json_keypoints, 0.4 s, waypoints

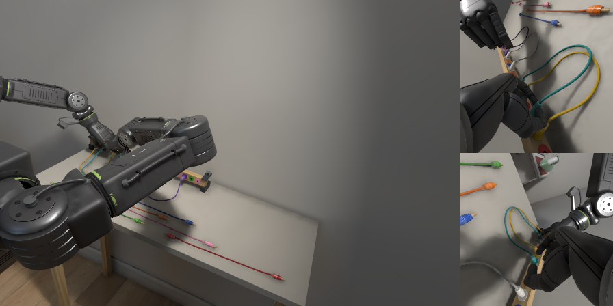R 566 44 77, 48 3 -87, 0 100 4, 10, tips 14 23 90, 14 56 91, 5 37 62, -9 34 55, -18 33 50. L 612 170 31, 25 9 -96, 2 99 10, 1, tips 15 -29 90, 15 -48 91, 6 -38 54, -8 -36 48, -18 -34 44. Base. Camera -144 -527 647, 84 23 -50, 35 -92 16
{"right": {"points": [508.1, 40.5, 181.8, 566.2, 29.1, 76.4, 566.3, 59.4, 77.5], "thumb": [14.4, 23.3, 90.4], "index": [14.4, 56.0, 91.5], "middle": [5.1, 36.6, 62.3], "ring": [-8.6, 33.9, 55.5], "little": [-18.2, 32.8, 50.0]}, "left": {"points": [581.8, 158.8, 146.3, 612.1, 180.6, 31.7, 611.6, 159.7, 29.6], "thumb": [15.4, -29.0, 90.0], "index": [15.4, -47.7, 91.3], "middle": [5.7, -37.7, 53.9], "ring": [-8.4, -35.6, 48.1], "little": [-18.3, -34.4, 43.9]}, "base": [0.0, 0.0, 0.000]}

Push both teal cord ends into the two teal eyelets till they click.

{"right": {"points": [508.6, 40.6, 181.6, 566.5, 29.1, 76.0, 566.6, 59.5, 77.1], "thumb": [14.3, 23.4, 90.4], "index": [14.3, 55.7, 91.4], "middle": [4.8, 36.9, 62.9], "ring": [-8.1, 33.5, 55.0], "little": [-17.7, 32.8, 49.4]}, "left": {"points": [589.1, 160.1, 145.4, 619.1, 181.7, 30.8, 619.0, 161.8, 28.7], "thumb": [16.9, -47.6, 78.7], "index": [19.4, -28.9, 77.5], "middle": [5.7, -37.7, 53.5], "ring": [-8.8, -36.4, 47.7], "little": [-18.3, -35.4, 43.0]}, "base": [0.2, 0.0, 0.000]}
